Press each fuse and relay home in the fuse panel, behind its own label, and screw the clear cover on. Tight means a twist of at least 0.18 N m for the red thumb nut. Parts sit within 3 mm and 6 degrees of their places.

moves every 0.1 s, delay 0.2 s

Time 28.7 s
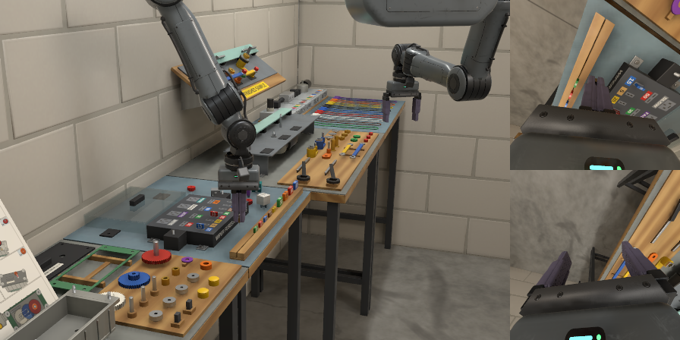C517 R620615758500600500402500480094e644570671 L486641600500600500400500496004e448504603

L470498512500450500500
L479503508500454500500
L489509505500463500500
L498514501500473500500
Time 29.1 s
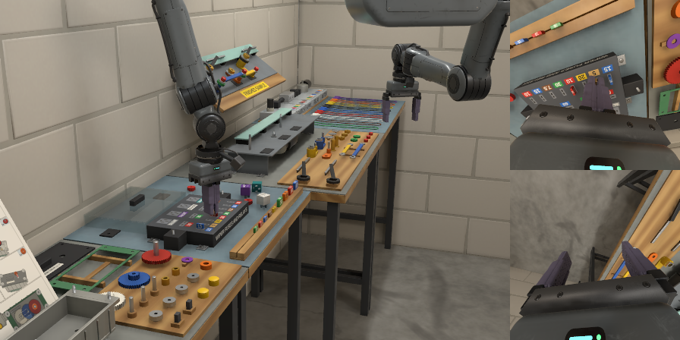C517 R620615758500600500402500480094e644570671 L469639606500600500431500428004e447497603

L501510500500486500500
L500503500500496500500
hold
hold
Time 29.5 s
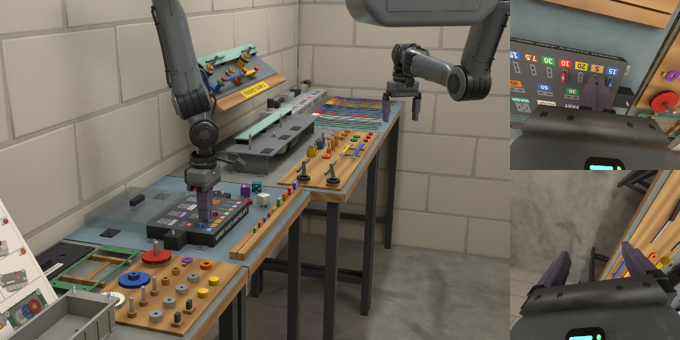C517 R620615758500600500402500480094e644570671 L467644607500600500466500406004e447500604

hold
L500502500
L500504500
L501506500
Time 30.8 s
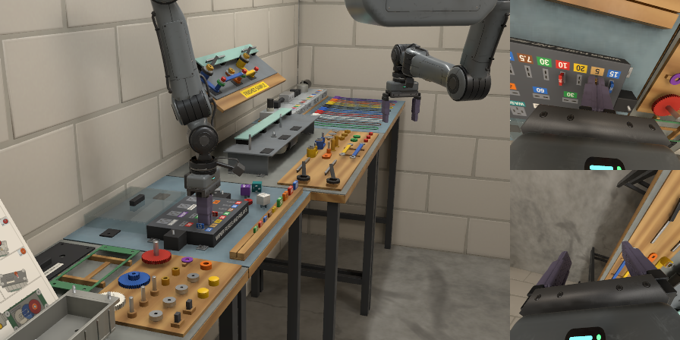C517 R619616757500600500402500480094e644570671 L467647607501600500467500406004e448503604

L500499500
L500498500
hold
hold
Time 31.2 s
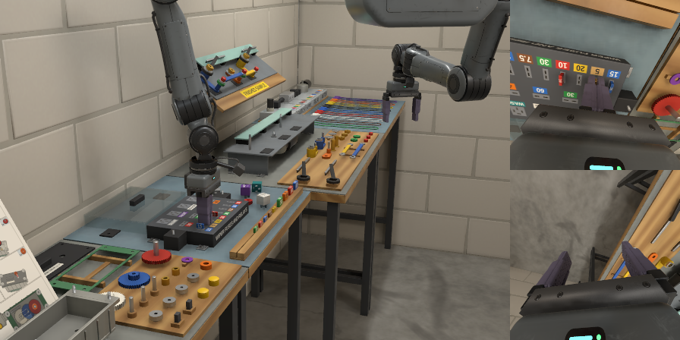C517 R620615758500600500402500480094e644570671 L467647607500600500467500406004e448503604

L500498500500500500513
hold
hold
hold
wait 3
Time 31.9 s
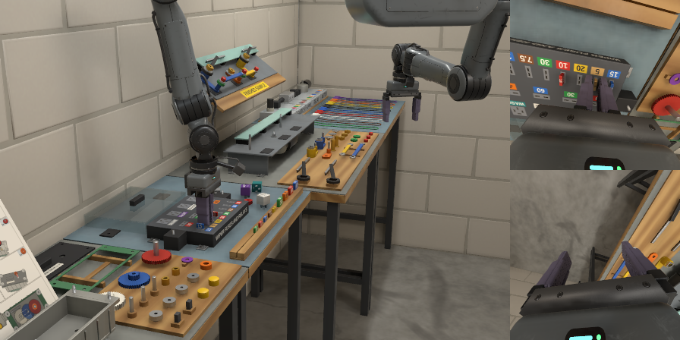C517 R620615758500600500402500480094e644570671 L467646607500600500467500406017e448503604

hold
L500493500
L502486500500502500500
L511487499500513501500
L524493498500526500500
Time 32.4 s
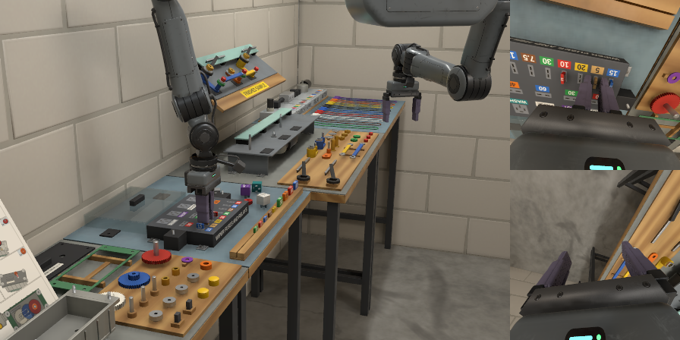C517 R620615758500600500402500480094e644570671 L467644607500600500466500406017e447501604

L538497497500539500500
L545499497500548500500
L546503497500551500500
L542508497500552500500e504526504
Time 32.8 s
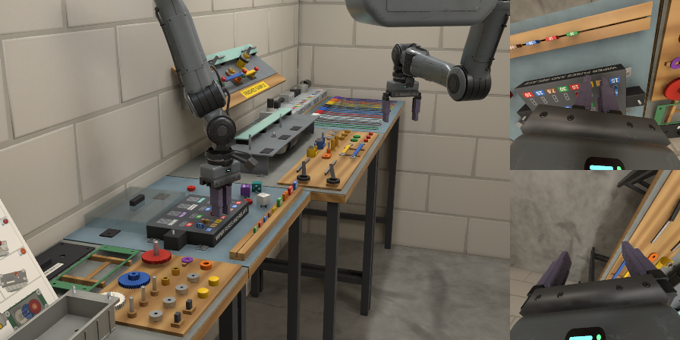C517 R620615758500600500402500480094e644570671 L479641606500600500428500431017e447500603

L533508497500550500500
L524507500500546500500
L513507498500537500500
L504508500500527499500
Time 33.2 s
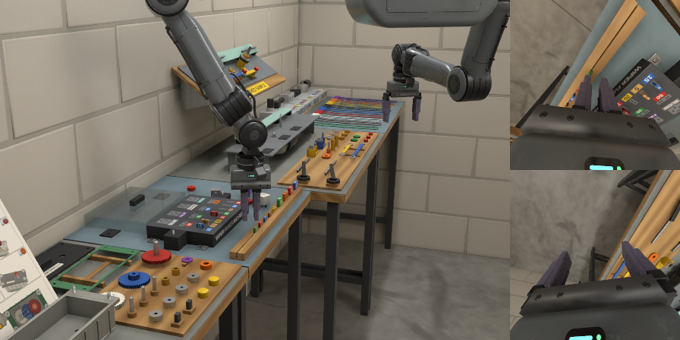C517 R620615758500600500402500480094e644570671 L496644605500600500400500501017e449510604

L499505500500514500500
L499501500500504500500
hold
L500500500
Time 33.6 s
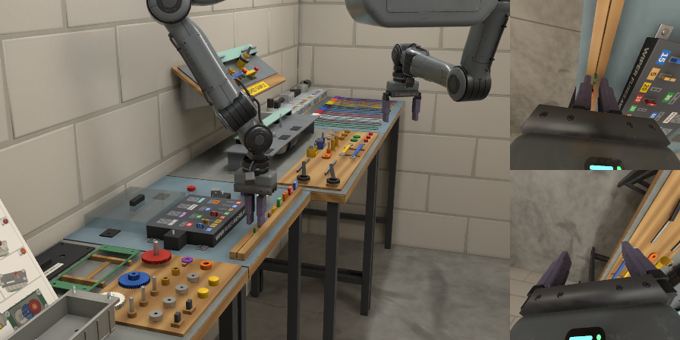C517 R620615758500600500402500480094e644570671 L498646605500600500406500534017e450515605

hold
hold
L500505500
L499510500
L500511500
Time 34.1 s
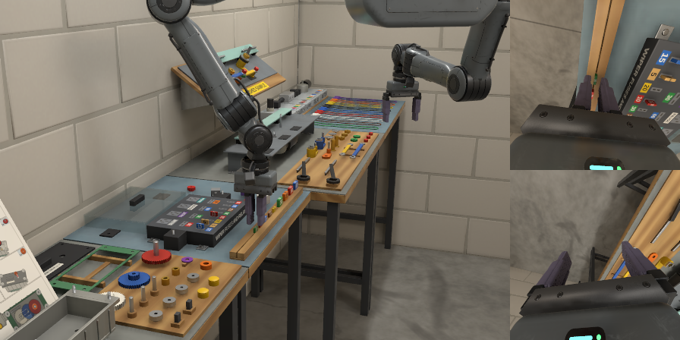C517 R620615758500600500402500480094e644570671 L498647605500600500406500534017e450514605

L500509500
L500505500
hold
hold
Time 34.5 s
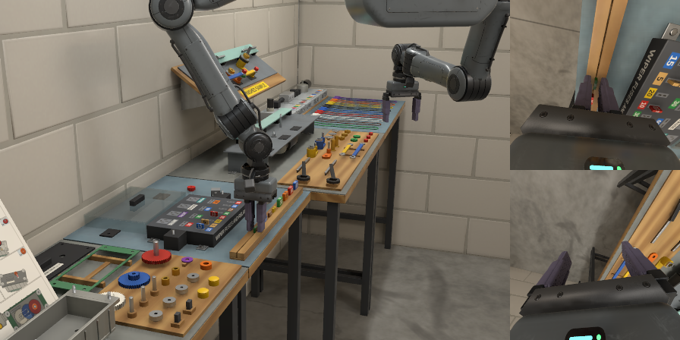C517 R620615758500600500402500480094e644570671 L498651605500600500406500534017e451518605

L500500500500500500483
hold
hold
hold
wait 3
